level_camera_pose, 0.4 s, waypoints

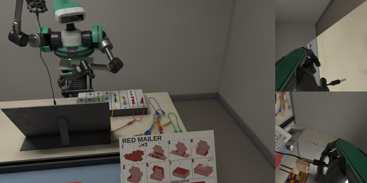R -546 244 1347, 12 44 -89, 99 -1 13, 2, tips 17 34 106, 20 57 108, 6 46 62, -10 43 56, -22 42 50. L -489 737 1375, -43 72 -55, 79 0 -61, 18, tips 17 -24 107, 17 -70 108, 6 -44 75, -10 -41 66, -21 -39 60. Base. Camera 924, 0 48 88, 100 0 0
R364561587512544411599499513002t500500500i500500500m500500500r500500500l500500500 L378684594457572445579500439018t500500500i500500500m500500500r500500500l500500500 B500500500

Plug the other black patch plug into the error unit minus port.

R363561587512544411599499513000t502507497i500493496m500499501
